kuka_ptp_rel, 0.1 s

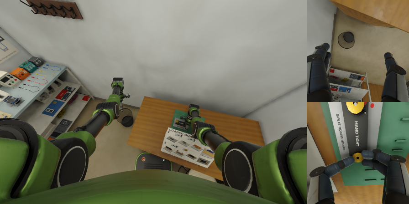R joints 14 24 33 0 -97 1, 458 -319 47, 1 -1 -100, 97 -26 1, 14, tips 0 -16 128, 12 16 130, -12 15 131. L joints 8 39 37 -6 -116 -9, 595 305 205, 0 0 -100, -100 0 0, 126, tips 0 75 145, 12 -74 147, -12 -74 147. Torso joints 822. Base. Camera 103 2 1062, 52 2 -86, 3 -100 0

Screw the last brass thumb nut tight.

R: PTP_REL {A1 1.64, A2 -1.61, A3 2.63, A4 6.09, A5 1.09, A6 8.59}
R: GRIP(10.4)
